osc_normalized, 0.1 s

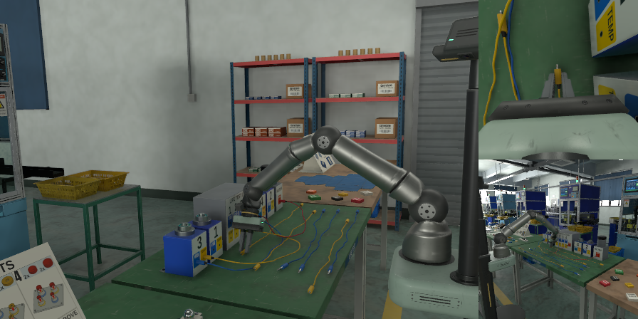R 660 34 16, 1 42 -91, 100 -3 0, 12. Base. Camera 52 1442 587, 40 -91 -15, -92 -40 -3

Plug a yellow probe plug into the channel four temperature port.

[-0.018, 0.008, 0.107, 0.000, 0.000, 0.000, 1.00, 0.000, 0.000, 0.000]
